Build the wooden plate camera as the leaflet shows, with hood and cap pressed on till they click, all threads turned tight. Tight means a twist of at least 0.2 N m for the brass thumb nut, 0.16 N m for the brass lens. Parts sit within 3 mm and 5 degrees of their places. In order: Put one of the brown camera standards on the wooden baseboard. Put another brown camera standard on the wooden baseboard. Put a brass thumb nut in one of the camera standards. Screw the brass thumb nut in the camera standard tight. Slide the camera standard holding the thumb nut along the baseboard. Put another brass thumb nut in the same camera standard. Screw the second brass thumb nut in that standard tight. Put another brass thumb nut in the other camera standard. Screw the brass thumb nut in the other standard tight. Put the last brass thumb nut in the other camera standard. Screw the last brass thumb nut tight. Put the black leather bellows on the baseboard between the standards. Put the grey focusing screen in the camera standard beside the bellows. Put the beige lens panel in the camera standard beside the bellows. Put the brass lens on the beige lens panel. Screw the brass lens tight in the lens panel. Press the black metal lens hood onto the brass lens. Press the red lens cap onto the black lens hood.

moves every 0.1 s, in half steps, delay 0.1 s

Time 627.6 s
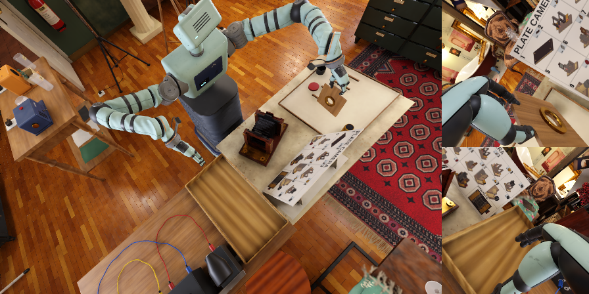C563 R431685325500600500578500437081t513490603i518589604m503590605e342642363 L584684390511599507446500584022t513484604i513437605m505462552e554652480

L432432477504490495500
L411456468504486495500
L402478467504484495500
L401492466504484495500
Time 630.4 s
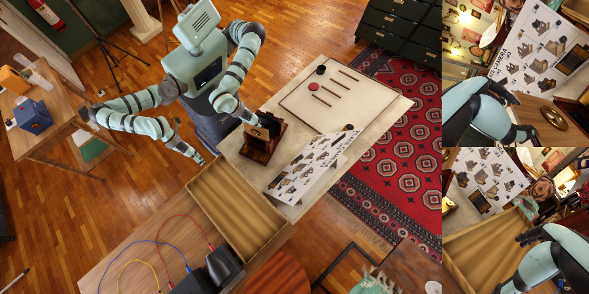C563 R430685325500600500578500437081t513490603i518589604m503590605e342642363 L496682355518595527414501552022t514484604i513437605m505462552e501630423

L497504500
L500506503t499484496
L502508504
L502508504
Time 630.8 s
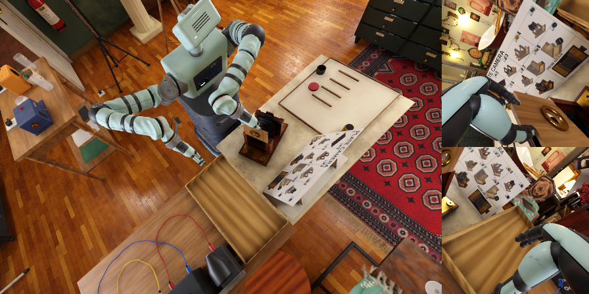C563 R430685325500600500578500437081t513490603i518589604m503590605e342642363 L495684354518595527415501553022t514484604i513437605m505462552e501631422

L500506503
L499504504
L499500504
hold
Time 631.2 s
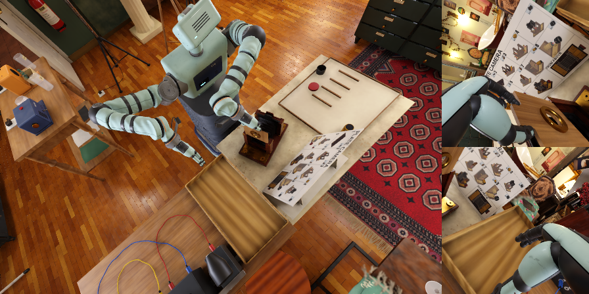C563 R430685325500600500578500437081t513490603i518589604m503590605e342642363 L495686354518595527415501553022t513484604i513437605m505462552e501632422

hold
L504514511
L510536517498498499500
L509554514e518530489
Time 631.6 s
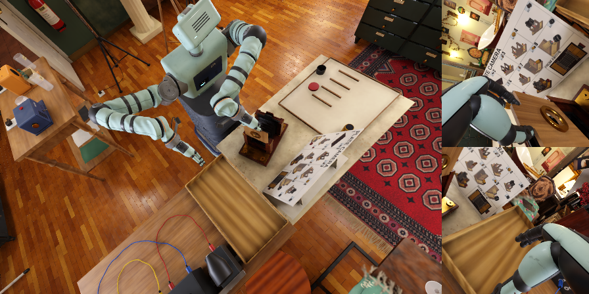C563 R430685325500600500578500437081t513490603i518589604m503590605e342642363 L495688355518595527415501553022t513484604i513437605m505462552e502632422

L504566508
L500572503
L498568503
L499554504
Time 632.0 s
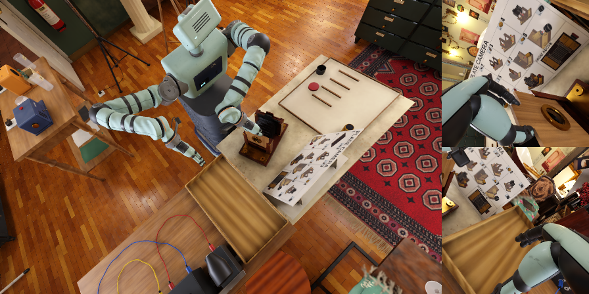C563 R431685325500600500578500437081t513490603i518589604m503590605e342642363 L497702356519595526415502552022t513484604i513437605m505462552e505639420

L499540504
L500530503
L499522502
L499508502
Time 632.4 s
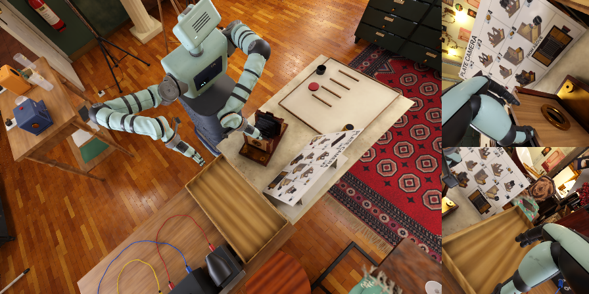C563 R430685325500600500578500437081t513490603i518589604m503590605e342642363 L497714357519595527415502552022t512484604i513437605m505462552e506645418

Lt502484497
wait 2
L500500503t501492499i501508499
Lt499500500i500500501
Lt500501500i500499500
L500498503t500501500i500499500
Lt500502500i500498500
Lt500503500i500498500
Lt501508500i500493500m500501504
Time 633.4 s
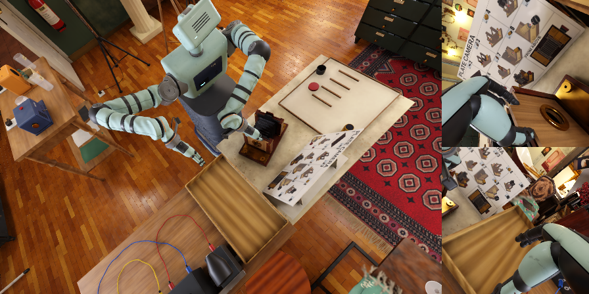C563 R430685325500600500578500437081t513490603i518589604m503590605e342642363 L496714356519595526415502552025t511486604i513435606m505462552e506646417

Lt502509500i500495500m500502506
Lt502508500m500501507
Lt502506500m500500505
L500486503m500500504
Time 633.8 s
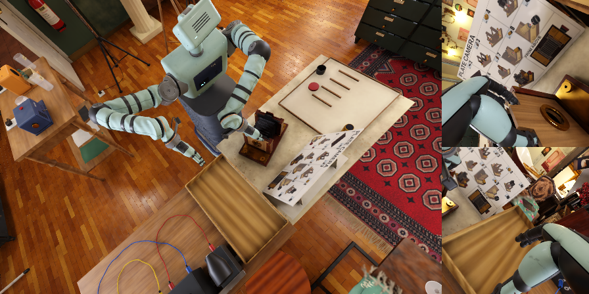C563 R430685325500600500578500437081t513490603i518589604m503590605e342642363 L497714356519595526415502552035t512494604i513429606m505464558e506646417

L500464503t501502500
L500450503t500498500
L499450504t499496500
L499464504
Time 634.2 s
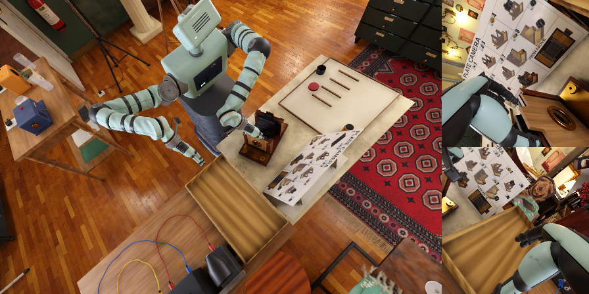C563 R430685325500600500578500437081t513490603i518589604m503590605e342642363 L497710356519595526415502553038t514497604i513429606m505464562e506642419

L500482503
hold
hold
hold
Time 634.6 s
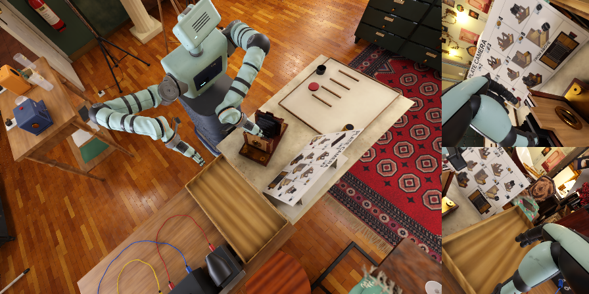C563 R430685325500600500578500437081t513490603i518589604m503590605e342642363 L496704357519595526415502552034t513493604i513429606m505464562e505640419

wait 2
Lt500502500i501497500m500500504
Lt500507500i503491500m499495519
Lt500513500i505486499m499476537
Lt500515499i505486499m499456537
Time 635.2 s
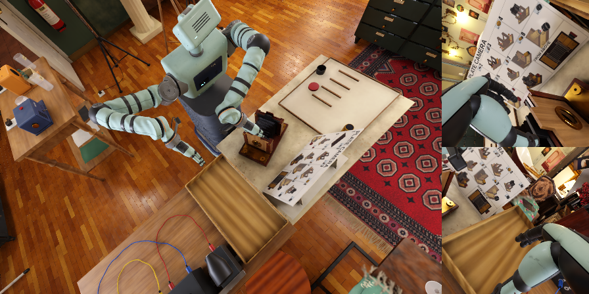C563 R430685325500600500578500437081t513490603i518589604m503590605e342642363 L497704356519595526415502552042t513497604i515423606m505463574e505640419

Li505490499m501453523
Lm502470506
Li501499500m501484500
hold
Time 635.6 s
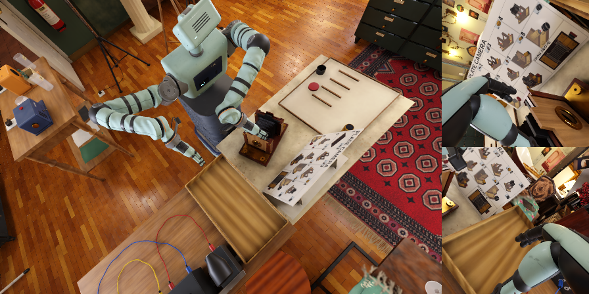C563 R430685325500600500578500437081t513490603i518589604m503590605e342642363 L496704357519595526415502552081t513510603i520412605m505415605e505640419

hold
L500470503m500499500
L500444503
L499438504
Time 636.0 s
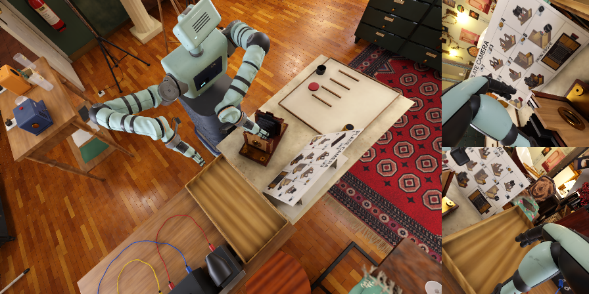C563 R430685325500600500578500437081t513490603i518589604m503590605e342642363 L497700356519595526415502552081t513510603i520411604m505410605e505638420

L499448504
L500470503
L500488503
hold
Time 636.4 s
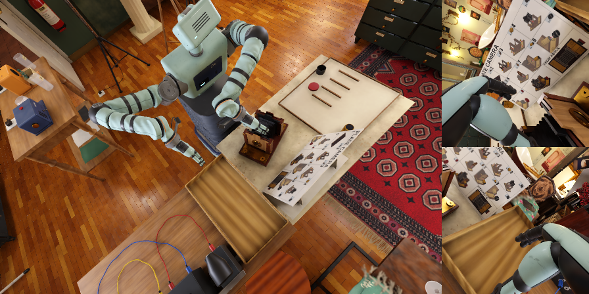C563 R430685325500600500578500437081t513490603i518589604m503590605e342642363 L496692357519595526415502552081t513510603i520411604m505410605e504634422

hold
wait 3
L502498504
hold
hold
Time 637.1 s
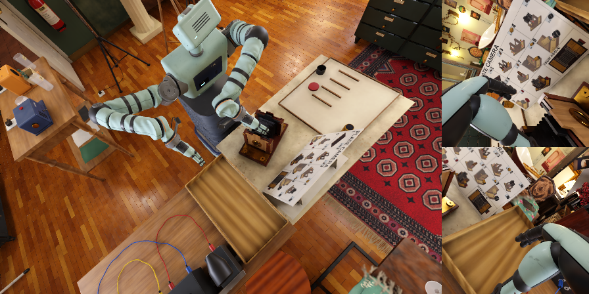C563 R430685325500600500578500437081t513490603i518589604m503590605e342642363 L496692357519595526415502552081t513510603i520411604m505410605e504633422

hold
L503496502497498500500
L516498495490496507500e523514500
L542502481475488516500e557530508
L574506471459478524500e588550516
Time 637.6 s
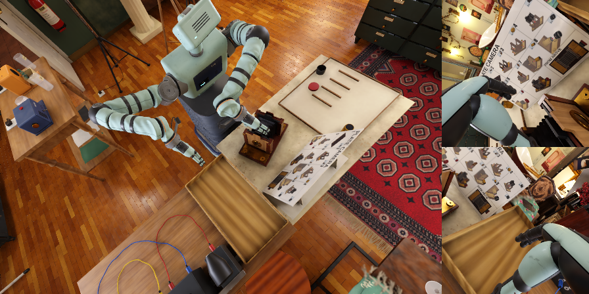C563 R430685325500600500578500437081t513490603i518589604m503590605e342642363 L498692356516596523414502551081t513510603i520411604m505410605e506634423

Re504504495 L614508465444468531500e612562534
L658504469430458533500e627574558
L700494487419448532500e633588582
L734486518415442524500e626596609
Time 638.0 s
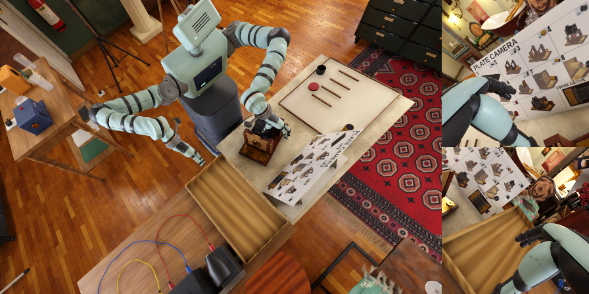C563 R431686324500600500578500437081t513490603i518589604m503590605e342642363 L522694347494599485404499529081t513510603i520411604m505410605e529646431

L754478558416438512500e607592628
L751472596421440498500e582582637
L726462619431448488500e556564635
L684454625444460481500e534544621
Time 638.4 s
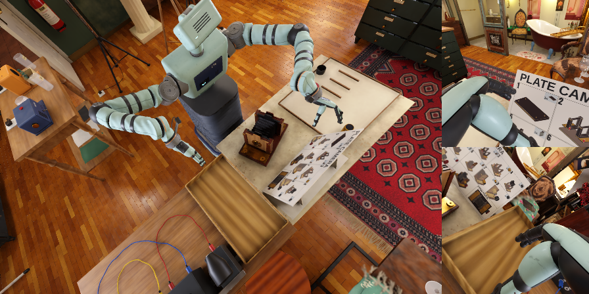C563 R431685325500600500578500437081t513490603i518589604m503590605e342642363 L575689356505571430401494487081t513510603i520411604m505410605e553665459

L630458613461470478500e519528592
L578468579475480484500e508516559
L537482538487490490500e502510527
L510492510
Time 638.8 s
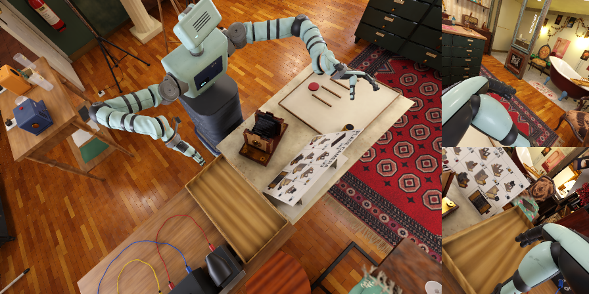C563 R431685325500600500578500437081t513490603i518589604m503590605e342642363 L606680379531544416406499465081t513510603i520411604m505410605e557671480

hold
hold
hold
hold
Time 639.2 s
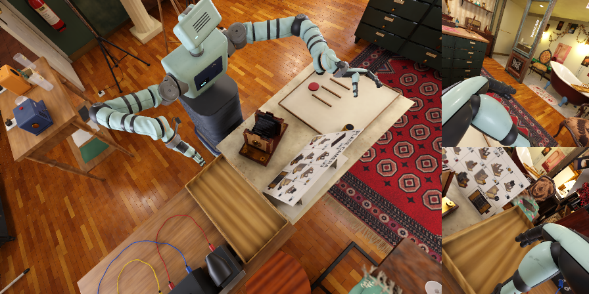C563 R431685325500600500578500437081t513490603i518589604m503590605e342642363 L608679380533542415407500464081t513510603i520411604m505410605e557671481

hold
L497496500
hold
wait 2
L498524503t500495501i500505501m500506500e500528493
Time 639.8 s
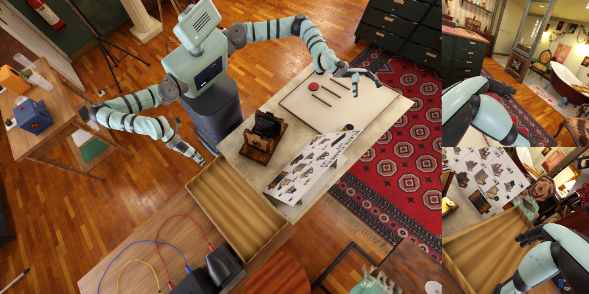C563 R431685325500600500578500437081t513490603i518589604m503590605e342642363 L607679380533542415407500464081t513510603i520411604m505410605e557671481

L498554503t500490501i500511501m500511500e498558496
L499576502t500494502i500504501m500505500e495576496
L499588502t500498500i500501500e489588494
L499596502t500498500i500501500m500501500e483598492
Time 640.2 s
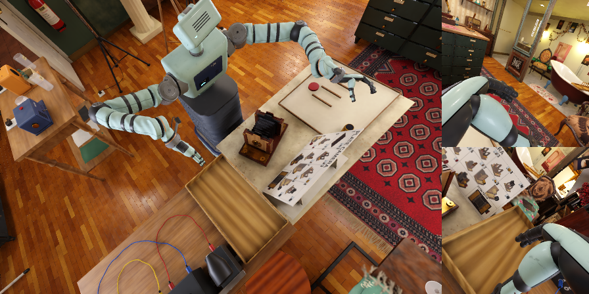C563 R431685325500600500578500437081t513490603i518589604m503590605e342642363 L607690380532542415407500464072t513503605i520419606m505419605e557681481

L499596502t500494500i500504500m500504500e476598492
L499598504t500500499i500501500m500502500e469596492
L499596504t500499500m500501500e461592488
L499594502t500493500i500504500m500505500e456586485
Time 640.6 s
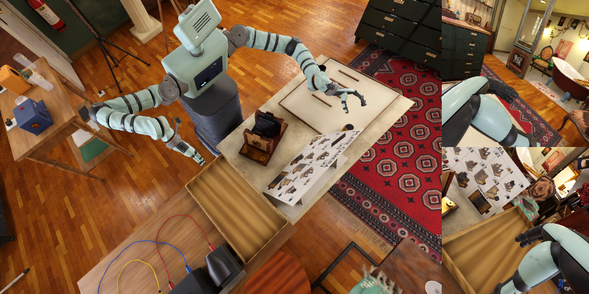C563 R431685325500600500578500437081t513490603i518589604m503590605e342642363 L607709380532542415407500464067t513500605i520421606m505420605e552702480

L499586502t500498500i500499500m500501500e456576482
L499568502t500493500i500503500m500504500e460560483
L498550503t500504500i500499500m500499500e470542487
L498524503e483520490
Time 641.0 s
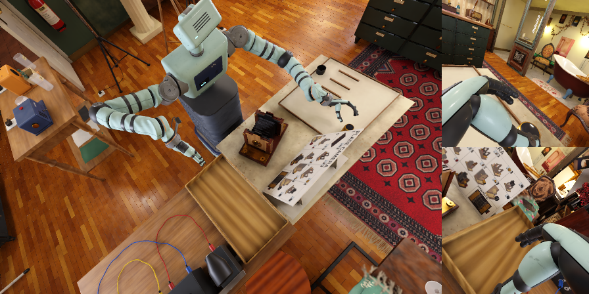C563 R431685325500600500578500437081t513490603i518589604m503590605e342642363 L607731380532543415407500464062t513496605i520421606m505423605e543719478

L499506502m500498500e495506494
L499496502e499500494
hold
L500498500
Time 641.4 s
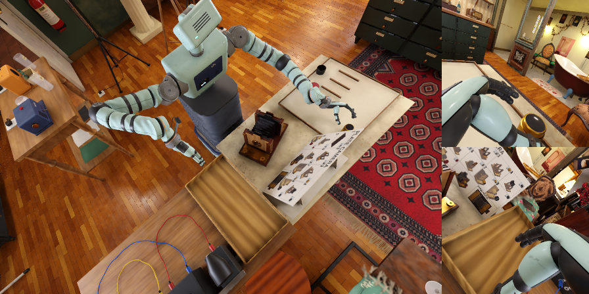C563 R431685325500600500578500437081t513490603i518589604m503590605e342642363 L607735380532542415407500464066t513500605i520421606m505422605e541722477

L500518497e488510486
L503536492e478520476
L506544482
L508542476
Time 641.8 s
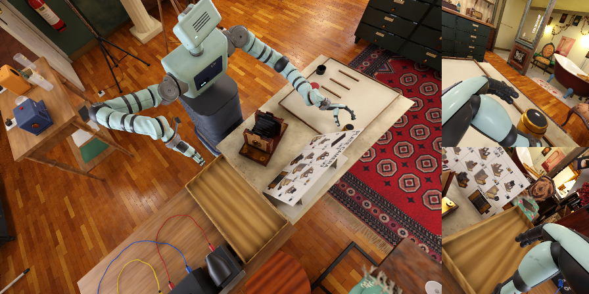C563 R431685325500600500578500437081t513490603i518589604m503590605e342642363 L607738380532542415407500464066t513500605i520421606m505422605e539724475

L508530473
L506516475
L505504486
L500498497
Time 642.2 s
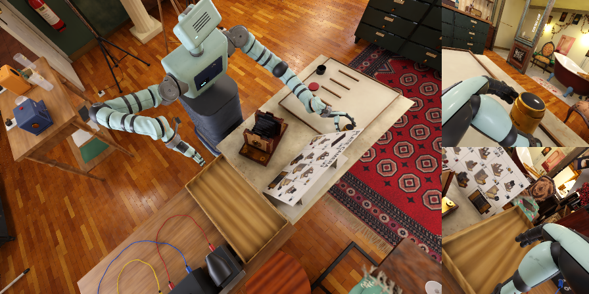C563 R431685325500600500578500437081t513490603i518589604m503590605e342642363 L610747373532542415407500464066t513500605i520421606m505422605e537724466

hold
hold
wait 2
Lt500497500i500503500m500505500
hold
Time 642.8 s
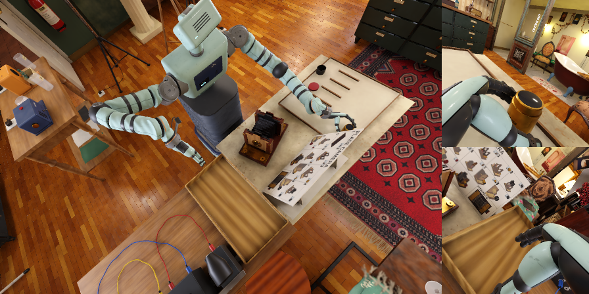C563 R431685325500600500578500437081t513490603i518589604m503590605e342642363 L610747373533542415407500464066t513500605i520421606m505422605e536723465

L500496503m500505500
Lt500497500i500503500m500505500
Lm500505500
Lt500497500i500503500m500505500
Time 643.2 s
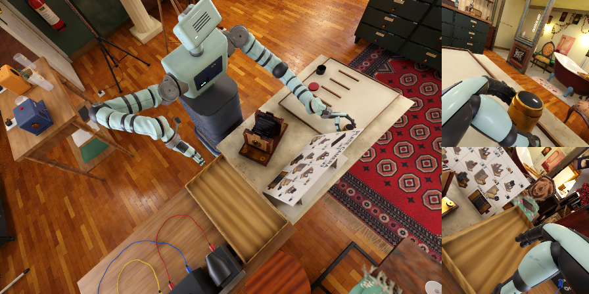C563 R431685325500600500578500437081t513490603i518589604m503590605e342642363 L610747373533542415407500464057t513496605i520425606m505428605e537723465

Lt500497500i500503500m500505500
Lm500505500
Lt500497500i500503500m500505500
Li500503500m501500500
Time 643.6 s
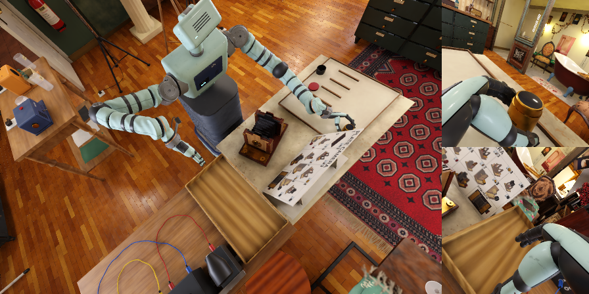C563 R431685325500600500578500437081t513490603i518589604m503590605e342642363 L610747373533542415407500464049t513493605i520428606m505434605e537723465

Lt500497500i500503500m500499500
Lt500497500i500503500
Lt500497500i500504500
Lt500496500i500505500
Lt500496500i500505500
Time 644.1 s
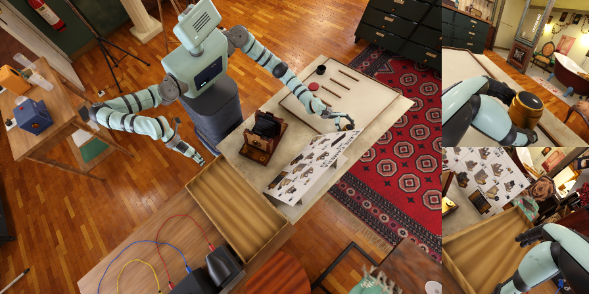C563 R431685325500600500578500437081t513490603i518589604m503590605e342642363 L610747373533542415407500464045t513490605i520432606m505433605e537723465

Lt500496500i500502500
Lt500493499i500505499m500504499
Lt502476494i499513497m500512496
Lt503462486i498521494m500519493
Lt504459483i498523494m499520493
Lt504458482i498524493m499521493
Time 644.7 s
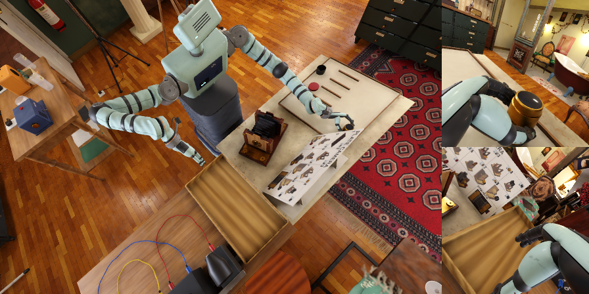C563 R431685325500600500578500437081t513490603i518589604m503590605e342642363 L610747373533542415407500464037t513486605i520436605m506436604e537723465

Li498525493
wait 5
L500496503
hold
hold
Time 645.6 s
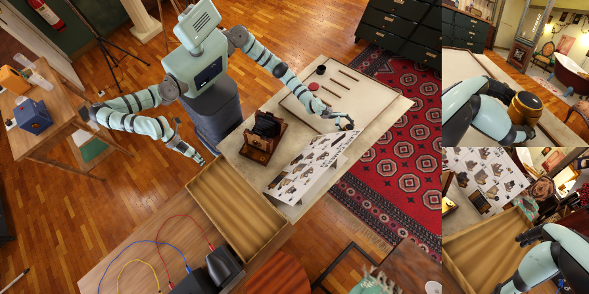C563 R431685325500600500578500437081t513490603i518589604m503590605e342642363 L610747373533542415407500464037t513485605i520436605m505436605e537723465

hold
Lt506458482
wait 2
Lt504458482
hold
Lt503458481
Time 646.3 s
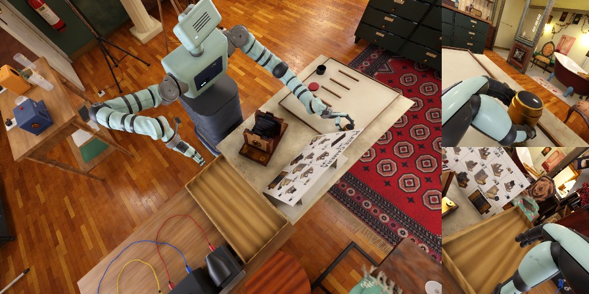C563 R431685325500600500578500437081t513490603i518589604m503590605e342642363 L610747373533542415407500464037t514486605i520436605m505436605e537723465

hold
hold
hold
R500520503 L500472503
